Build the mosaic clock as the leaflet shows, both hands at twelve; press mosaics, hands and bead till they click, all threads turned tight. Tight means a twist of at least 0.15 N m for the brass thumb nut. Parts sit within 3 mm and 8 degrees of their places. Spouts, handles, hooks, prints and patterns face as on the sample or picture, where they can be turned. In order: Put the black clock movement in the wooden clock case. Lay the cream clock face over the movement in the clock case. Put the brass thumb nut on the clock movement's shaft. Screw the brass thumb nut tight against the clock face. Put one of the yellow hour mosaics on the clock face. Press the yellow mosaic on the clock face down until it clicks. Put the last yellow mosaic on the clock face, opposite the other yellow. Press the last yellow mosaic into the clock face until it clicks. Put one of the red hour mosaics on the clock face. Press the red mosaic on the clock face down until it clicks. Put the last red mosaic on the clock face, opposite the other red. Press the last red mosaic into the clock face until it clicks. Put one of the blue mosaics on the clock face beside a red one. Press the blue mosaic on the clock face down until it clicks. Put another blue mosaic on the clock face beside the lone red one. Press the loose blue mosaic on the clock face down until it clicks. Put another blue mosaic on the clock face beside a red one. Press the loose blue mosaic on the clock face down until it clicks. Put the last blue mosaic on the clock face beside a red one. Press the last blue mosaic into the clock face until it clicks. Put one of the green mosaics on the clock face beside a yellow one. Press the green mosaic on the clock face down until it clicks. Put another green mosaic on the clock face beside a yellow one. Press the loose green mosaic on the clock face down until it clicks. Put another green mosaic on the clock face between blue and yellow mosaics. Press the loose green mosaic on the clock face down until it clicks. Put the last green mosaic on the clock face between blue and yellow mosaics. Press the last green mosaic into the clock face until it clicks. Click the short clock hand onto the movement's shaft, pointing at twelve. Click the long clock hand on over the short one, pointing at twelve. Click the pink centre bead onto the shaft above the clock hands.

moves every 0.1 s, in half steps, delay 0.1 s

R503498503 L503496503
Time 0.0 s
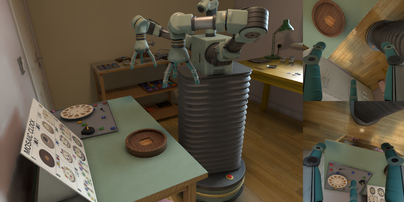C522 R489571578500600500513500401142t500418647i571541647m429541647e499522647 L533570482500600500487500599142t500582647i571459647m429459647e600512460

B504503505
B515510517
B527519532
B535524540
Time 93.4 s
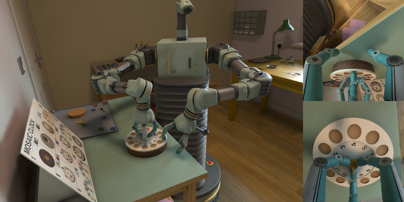C522 R492628460500600500586500449019t500483632i515508632m484509632e440573507 L524630450460591512519521404080t500548647i542476647m458476646e614573467

Rt500508495i487493491m513492491
Rt500503498i495497497m505497497 Lm505503501
Rt500499500i501500500m499500500
Rt500498500i502501500m498501500
Rt500497500i503502500m497502500
Rt500497500i503502500m497502500
Rt500497500m498501500
Ri502502500m499501500
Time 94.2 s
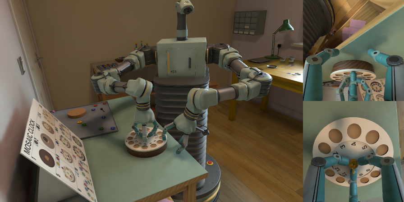C522 R492628459500600500586500449026t500479632i518509632m481510632e440573507 L524630450459591512519521404080t500548647i542476647m458476646e614573467

R500498503500492500500 Lm506504501
R500498503500454500500t500499501
R501496502500410500500
R501496502500376500500
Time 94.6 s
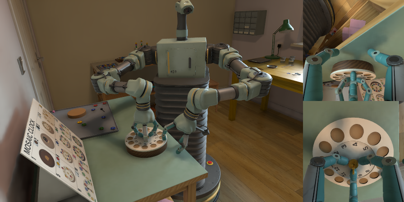C522 R492628460500600500592500460029t500477632i519511632m481511632e440573507 L524630450459591512519521404080t500548647i542476647m458476647e614573467

R501498502500362500500 Lm505504500
R500498503500356500500e500470494
R500498503500354500500
R498498501500354500500
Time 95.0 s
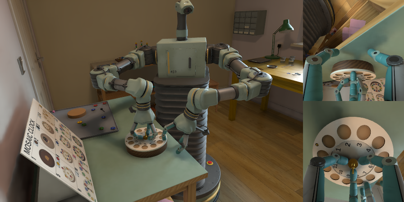C522 R492628460500600500594500534029t500477633i519511632m481511632e440567507 L524630450459591512519521404080t500548647i542476647m459476647e614573467

R500496500500354500500 Lm505504500
R500498500500356500500
R501498502500356500500
R500498503500354500500
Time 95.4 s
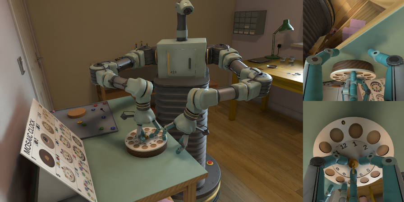C522 R492628459500600500540500592029t500477633i519511632m481511632e440562506 L524630450459591512519521404080t500548647i542476647m458476647e614573467

R500498503500354500500
R501496502500354500500
R501498502500354500500 Lm505504499
R501498502500354500500
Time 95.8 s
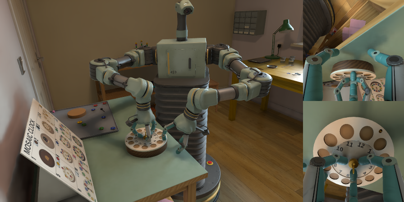C522 R492628460500600500461500592029t500477633i519511632m481511632e440557506 L524630450459591512519521404080t500548647i542476647m458476647e614573467

R498498501500354500500t500505500i496498500m503498500
R498498501500354500500t500506500m504498500 Lm505504500
R498496501500362500500i496498500
R501496502500400500500t500504500i496498500m504498500
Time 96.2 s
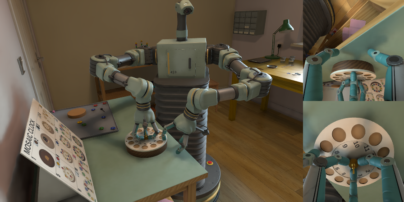C522 R492628460499600500406499534022t500482633i517510633m483510632e441552505 L524630450460591512519521404080t500548647i542476647m458476646e614573467

R501498502500452500500t500502498i495497497m505497497
R501498502500524500500t500510493i486491489m514492490 Lm506504501
R500500503500584500500t500516488i479487480m521488481
R500498503500622500500t500514489i481489483m519489483
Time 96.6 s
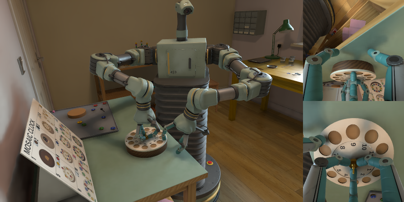C522 R492628460499600500401499512018t500483632i515508632m485508632e442550505 L524630450460591512519521404080t500548647i542476647m458476646e614573467

R500498503500640500500t500513490i481489484m518489484
R501498502500644500500t500512491i482490485m517490486
R500498500500638500500t500511492i483490487m517490487
R501498502500600500500i484491487m516491487
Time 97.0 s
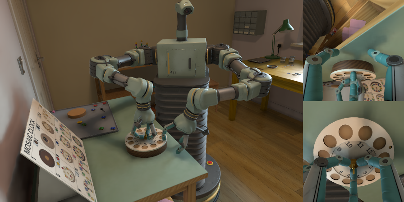C522 R492628460500600500436499577018t500484632i515508632m485509632e441554505 L524630450459591512519521404080t500548647i542476647m458476647e614573467

R501498502500558500500t500510493i484491488m515491488
Ri485491488
hold
Rm514492489
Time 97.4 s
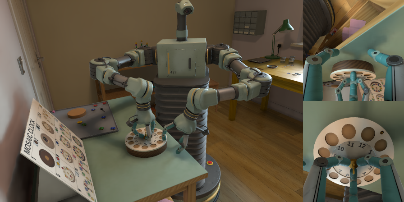C522 R492628460500600501467499594018t500484632i515508632m485509632e440556505 L524630450459591512519521404080t500548647i542476647m459476647e614573467

hold
R500498503500522500500
R500498503500566500500e500524500 Le493502501
R500498503498608501500
R501498502500634500500
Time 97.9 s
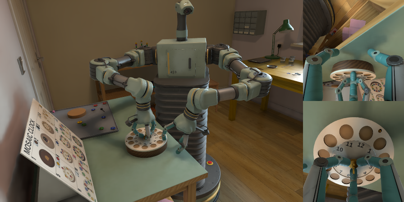C522 R492628460500600501477499597018t500484632i515508632m485509632e440557506 L524630450459591512519521404080t500548647i542476647m458476647e614573467

R501498502500642500500t500509493i486492489
R501498502500646500500
R501498502500622500500
R500498500500580500500t500510493i484493488m513491489
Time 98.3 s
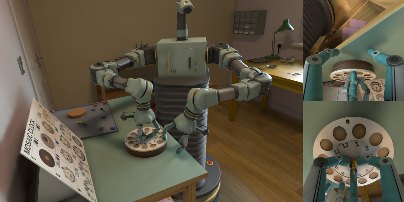C522 R492628460500600500551499586018t500483632i516507632m486509632e440562506 L524630450459591512519521404080t500548647i542476647m458477647e614573467

hold
Rt500511492i481495487m512488488
hold
Ri480496487m512486488
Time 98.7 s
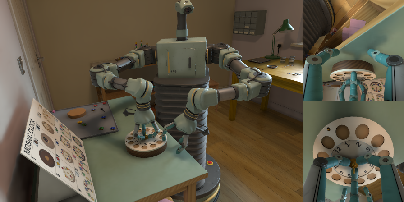C522 R492628459500600501577499564019t500483632i517505632m487511632e440565506 L524630450459591512519521404080t500548647i542476647m458477647e614573467

hold
Lm507503500
hold
R498500501t500511493i479497487m511485488
Lm507502500
hold
Ri479497486m511484487
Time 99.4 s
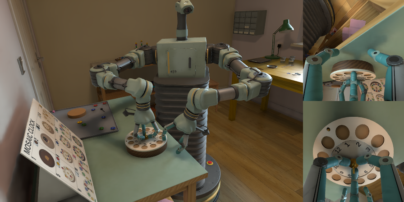C522 R492628460500600501577499564019t500483632i517506632m487511632e440565506 L524630450459591512519521404080t500548647i542476647m458477647e614573467

hold
hold
R501500502500546500500i479498486m511483487 Lm508502499
R501500502500592500500
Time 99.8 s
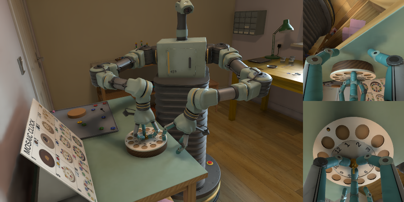C522 R492628460500600500577499564019t500483632i517506632m487511632e440565506 L524630450459591512519521404080t500548647i542476647m458476647e614573467

R500500500500630500500
R498500501500644500500
R498500501500648500500i478499486m510483487
R498502501500642500500 Lm508501500
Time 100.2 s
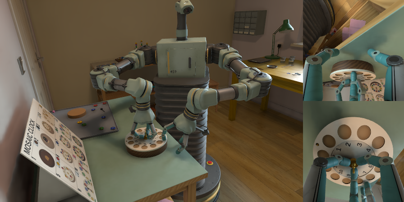C522 R492628460501600500599499513018t500483632i516506631m487510631e440568507 L524630450459591512519521404080t500548647i542476647m458477646e614573467

R500502500500604500500t500512493m511481487
R500502500500560500500i476500485m511479486
Rt500512492i475501484m511476484
Ri475503484 Lm508501501
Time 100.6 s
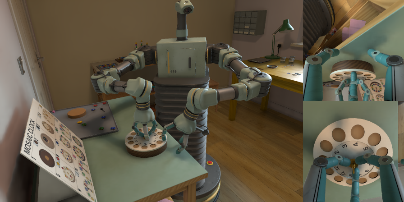C522 R492628460501600500588500453020t500483631i517503632m488514631e440573507 L524630450460591512519521404080t500548647i542476647m458476646e614573467

Rt501512493i475504485m509475484
Lm509501501
R500502500500504500500t500506497i487499493m508488493
Rt500500499i500499500m501500500
Rt500498500i501501500m499501500
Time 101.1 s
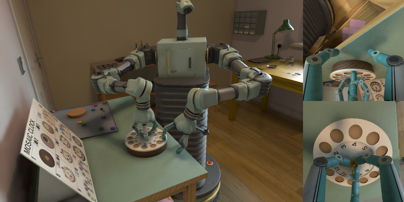C522 R492628460500600500587500451019t500483631i517503632m488514631e440573507 L524630450459591512519521404080t500548647i542476647m458476647e614573467

Rt500497500i502502500m497501500
R500502500t500496500i503503500m495502500 Lm508501500
Rt500496500i504503500m496502500
Lm508502499
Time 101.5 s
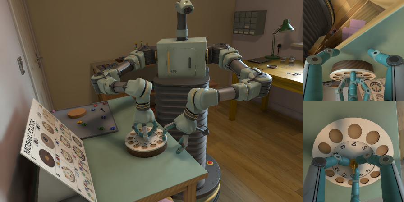C522 R492628460500600500586500450024t500480631i519504631m486515631e440573507 L524630450459591512519521404080t500548647i542476647m459475647e614573467

Rt500498501i502503501m498499501
Ri500504501m497497501
Rt500499501i499505501m497497501
Rm497498501 Lm507503500
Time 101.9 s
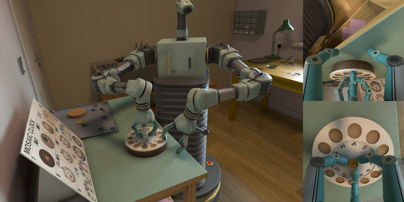C522 R492628459501600500586500449030t500477632i522507632m483515632e440574507 L524630450459591512519521404080t500548647i542476647m459475646e614573467

Rm498499500
Ri500501500m499499500
Ri500501500
Lm507503500
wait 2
R500492503 L503500503
R498482504 L504492505
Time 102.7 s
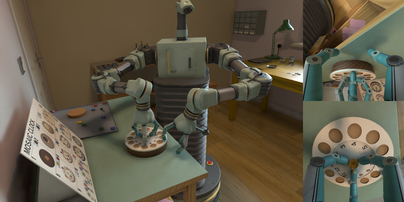C522 R492628459501600500586500449031t500476632i521511632m480512632e440574507 L524630450459591512519521404080t500548647i542476647m459476646e614573467

R489462509 L507474505m507503500
R476446518t500498500i502501500m498501500 L511456506m506503500
R442444540500498500500 L530436513499500496500m501501500
R408452562 L551428522498500491500m495499500
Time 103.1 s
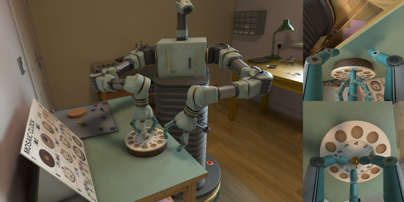C522 R490623461501600500586499450033t500476632i521512632m479513632e439571508 L525626450461591512519521404076t500548647i542476647m465478646e614571467

R378470580500496500500m499500500 L576430529497500487500m494498500
R365484589500494500500 L591438537495500483500
R358494593500494500500 L602446541494500478500
R356498594501494502500 L609450543493500474500
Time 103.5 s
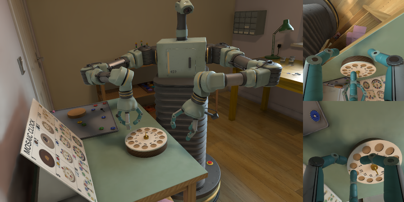C522 R471618473501600500588499452036t500474632i522512632m478513633e424567521 L537616455467594510521517404079t500548647i542476647m459477646e623563468

R356500594501492502500 L611452541492500473500
R356502594501492502500 L611452541491502471500
R358502595500490500500 L608452541491500471500
R356500597500492500500 L605452541493500471500
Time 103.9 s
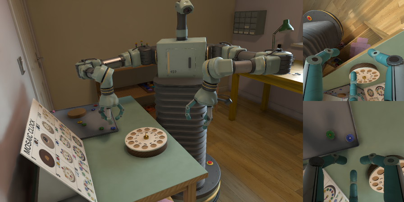C522 R447619488500600500589500455036t500474632i522513632m478513633e410564544 L555608461482598505522509403079t500548647i542476647m459476646e634553471

R358500595500490500500 L594458537493500474500
R356500594501492502500 L580466531496500477500
R356502594501492502500 L557476522495500483500
R358504593501492502500 L536484514498500489500
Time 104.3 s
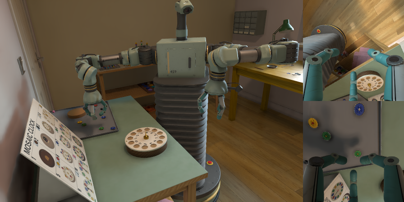C522 R423619503501600500592499460036t500474632i522513632m478513633e403562568 L570602467496600501523502403079t500548647i542476647m459476646e642544476

R364514590500492500500 L519490507499500493500
R374526584
R405544564498494501500
R436556542500496503500 L501498502
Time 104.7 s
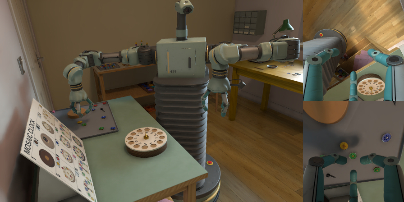C522 R401622517501600500593499464036t500474632i522512632m478513633e403559586 L573601468500600500524500403079t500548647i542476647m459476646e643541477

R469550522
R488536511
R498516504
hold
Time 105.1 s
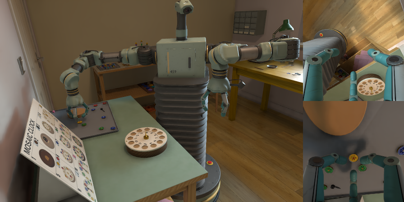C522 R395630521500600500594500465036t500474632i522512632m478513633e403559590 L573601468500600500524500403079t500548647i542476647m459476646e643541477

L503498503
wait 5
R504496499
hold
hold
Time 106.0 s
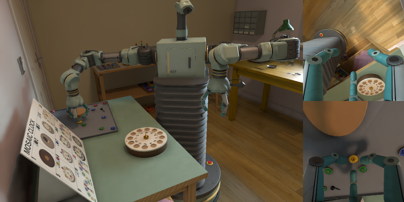C522 R395631521500600500594500465036t500474632i522512632m478513633e403559590 L573601468500600500524500403079t500548647i542476647m459476646e643541477

R504496502
hold
hold
hold
R501496502
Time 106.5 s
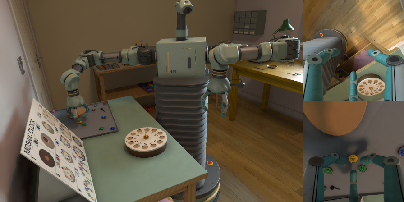C522 R395631521500600500594500465036t500474632i522513632m478513633e403559590 L573601468500600500524500403079t500548647i542476647m459476646e643541477

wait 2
R501502502500494500500
R501510502500488500500
R503522503500484500500
R501530502500486500500
R503528503
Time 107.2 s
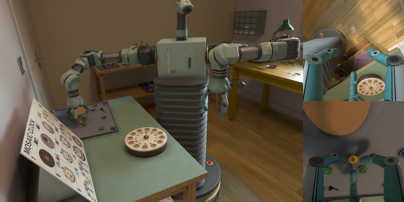C522 R395632521500600500595500470036t500474632i522512632m478513633e403560590 L573601468500600500524500403079t500548647i542476647m459476646e643541477

R501520502
R501510502
hold
hold
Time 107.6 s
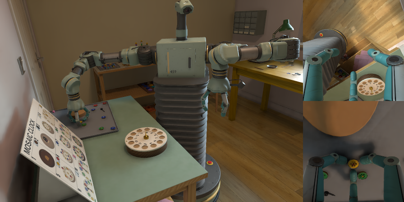C522 R395637521500600500596500473036t500474632i522512632m478513632e403560589 L573601468500600500524500403079t500548647i542476647m459476646e643541477

Rt500504500i496498500m503498500
Rt500505500m504498500
Ri496498500
Rt500503500i496498500m504498500
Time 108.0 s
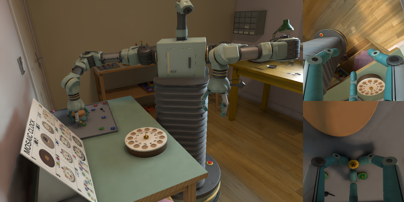C522 R395637521500600500596500473029t500478632i520511632m480511632e403560589 L573601468500600500524500403079t500548647i542476647m459476646e643541477

Rt500503500i496498500m504498500
Ri496498500m504498500
Rt500499499i499499499m501499499
Rt500501498i496498497m504498497
hold
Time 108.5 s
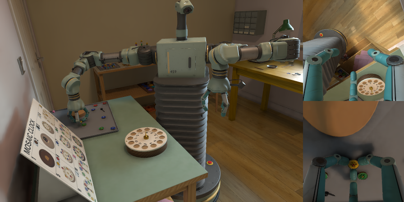C522 R395637521500600500596500473025t500479632i518510632m482510632e403560589 L573601468500600500524500403079t500548647i542476647m459476646e643541477

Ri497498498m503499498
Rt500501500
hold
Ri497499499
Rm502499499
hold
R501494502
R501488502
R506472500
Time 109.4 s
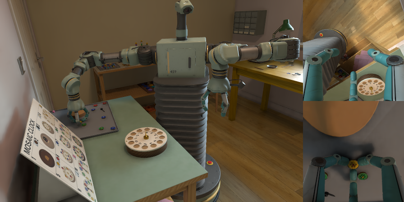C522 R395637521500600500596500473024t500479632i517510632m483510631e403560589 L573601468500600500524500403079t500548647i542476647m459476646e643541477

R509450498500498500500
R529432488500494500500t500502499
R560424471500488500500
R597432453500482500500
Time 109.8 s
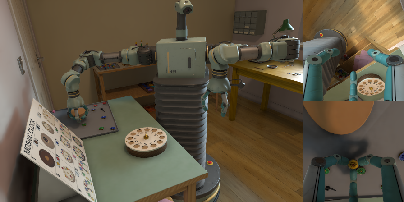C522 R396631520500600500597500474024t500479632i517510632m483510631e403559589 L573601468500600500524500403079t500548647i542476647m459476646e643541477

R626452438500478500500
R642472429500474500500e498514406
R650486425500470500500e502514392
R652494425500466500500
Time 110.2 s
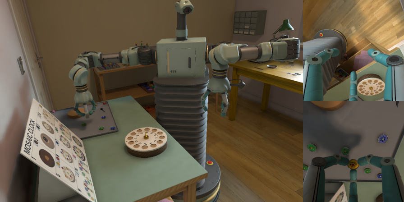C522 R414622511500600500599500485024t500480632i517510632m483510631e403561581 L573601468500600500524500403079t500548647i542476647m459476646e643541477

R652496425500462500500i497498498
R654498427500460500500
R652496425499460498500
R651498427499462498500
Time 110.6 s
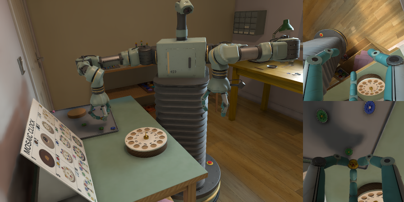C522 R438622499500600500600500505024t500480632i517509632m483510631e405563561 L573601468500600500524500403079t500548647i542476647m459476646e643541477

R651496427499464498500
R649498428500466500500
R645498429500468500500
R630502436500472500500
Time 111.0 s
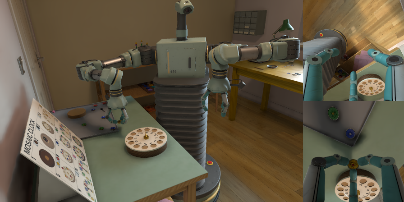C522 R462622486500600500597500526024t500480632i517509632m483510631e414566537 L573601468500600500524500403079t500548647i542476647m459476646e643541477

R608508448500478500500
R578510464499484498500
R544512480m502498499
R520510493
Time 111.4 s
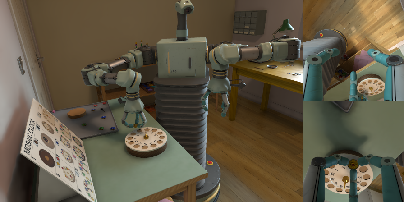C522 R481623477500600501592500539024t500480632i517509632m483510631e426567519 L573601468500600500524500403079t500548647i542476647m459476646e643541477

R504508499
Ri498498499
Rm503499499
hold
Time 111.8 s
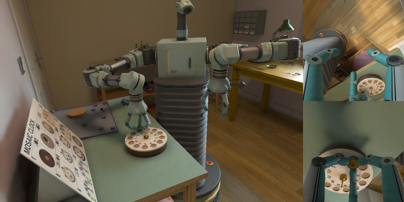C522 R484625476500600500591500541024t500480632i517509632m482509632e428569518 L573601468500600500524500403079t500548647i542476647m459476646e643541477

R500496503
Ri497499499m502499499
hold
hold
